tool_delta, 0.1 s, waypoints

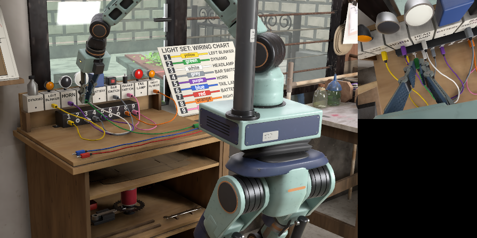R -322 397 1759, -26 91 33, 80 1 60, 12. Camera 530, 0 26 97, 100 -1 0

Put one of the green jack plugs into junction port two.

R474492564500501500488
